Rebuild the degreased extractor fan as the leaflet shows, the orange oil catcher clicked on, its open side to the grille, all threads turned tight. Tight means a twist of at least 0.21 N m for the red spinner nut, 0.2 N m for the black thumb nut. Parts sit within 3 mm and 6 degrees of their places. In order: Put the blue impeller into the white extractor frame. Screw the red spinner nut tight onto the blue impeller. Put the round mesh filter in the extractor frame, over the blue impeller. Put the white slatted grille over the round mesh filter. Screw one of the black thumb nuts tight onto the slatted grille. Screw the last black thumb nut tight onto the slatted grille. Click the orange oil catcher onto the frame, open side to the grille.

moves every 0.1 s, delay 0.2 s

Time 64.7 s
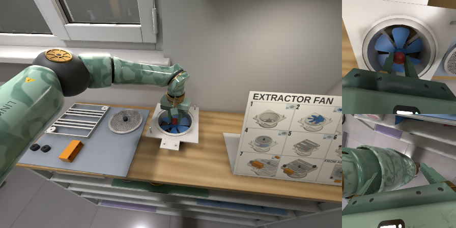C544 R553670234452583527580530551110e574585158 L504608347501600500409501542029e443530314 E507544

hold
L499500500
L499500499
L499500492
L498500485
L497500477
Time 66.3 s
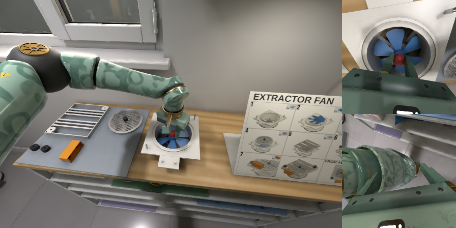C544 R553670234452583527580530551110e574585158 L502608328501600501412500547029e434527313 E507544

hold
hold
L501500497500500500511
hold
hold
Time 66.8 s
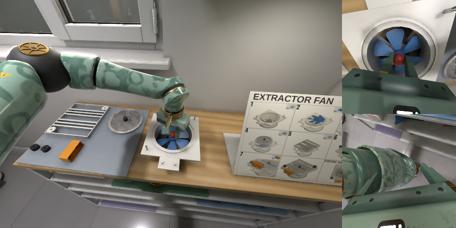C544 R553670234452583527580530551110e574585158 L501608328501600500412500548030e435527313 E507544

hold
L500499500500496500500
L500498500500477500500
L500498500500457499500
L500498500500449499500
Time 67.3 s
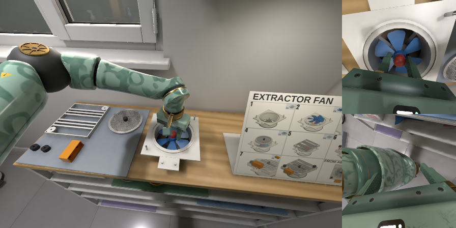C544 R553670234452583527580530551110e574585158 L502608327500600500406500534040e435528313 E507544

L499498500500447499500
L500498499500447499500
L500498499500447499500
L500498499500447499500
L500496500500451499500
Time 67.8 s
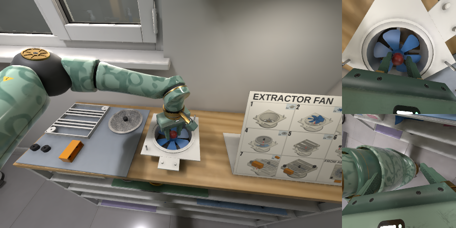C544 R553670234452583527580530551110e574585158 L502607327500600500420500439040e433531314 E507544

L500488500501469499500
L499479500501488498500
L496481502503495494500
L494487505506494489500
L490492507507493486500
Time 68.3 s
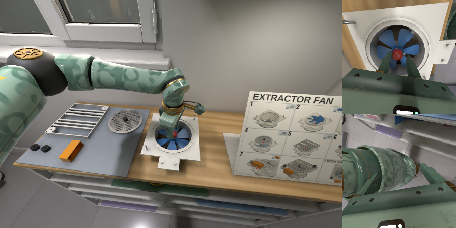C544 R553670234451583527580530551110e574585158 L501600328504600502460504408040e429529313 E507544

L488493508507492485505
L486494509507491486500
L484496510506490486500
L483496511505490486500
L481496511505489486500
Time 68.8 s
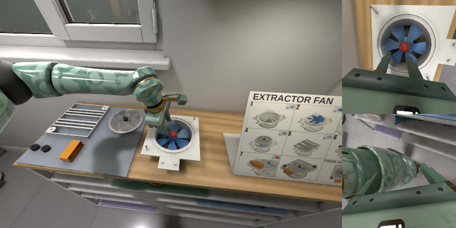C544 R553670234452583527580530551110e574585158 L494596333529594518480524405045e408535308 E507544

L479496512504488487500
L476498512503488488500
L472499514501486491500
L468500515499484493500
L466501516498483494500
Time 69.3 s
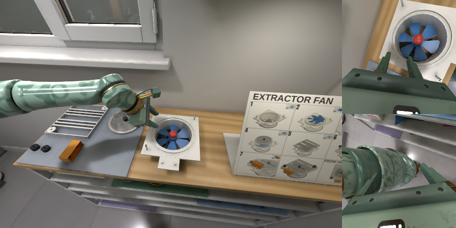C544 R553670234452583527580530551110e574585158 L482595340543584533509532406045e390542297 E507544

L464502516498482495500
L465503516498483495500
L465504516498483495500
L465506516497483495500
L466507515496483495500
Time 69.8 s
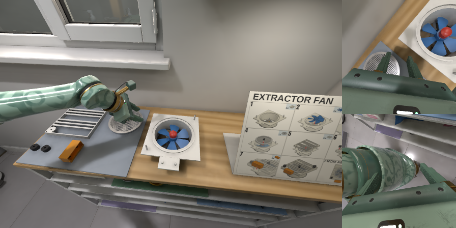C544 R553670234452583527580530551110e574585158 L463596349539582543543525413045e380544287 E507544

L466510514495484493500
L468511514495485491500
L474514512496487490500
L480516509497489489500
L487514506499492491500
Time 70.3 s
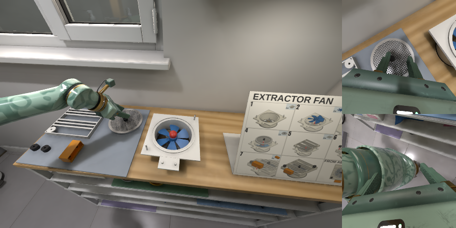C544 R553670234452583527580530551110e574585158 L446602357538580546569509428045e375547280 E507544

L493511503500495493500
L498506501500497496500
hold
hold
hold
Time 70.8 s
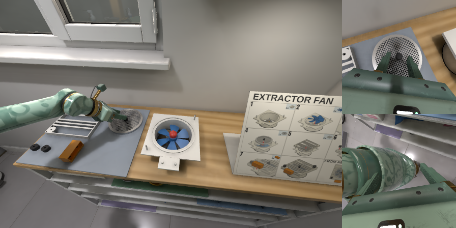C544 R553670234452583527580530551110e574585158 L442607359542576549576500435045e373550278 E507544

L504507502500501500500
L508514504
L507516505e507505509
L505514504e506503508
L502509502
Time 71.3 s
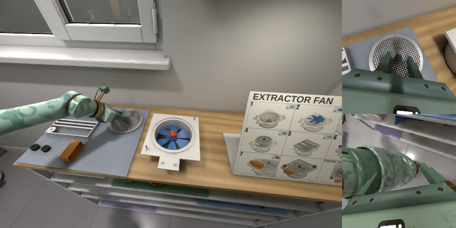C544 R553670234452583527580530551110e574585158 L444611360543576548575500434045e375551279 E507544

hold
hold
L500499500500500500460
L500499500500500500460
L500499500500500500473
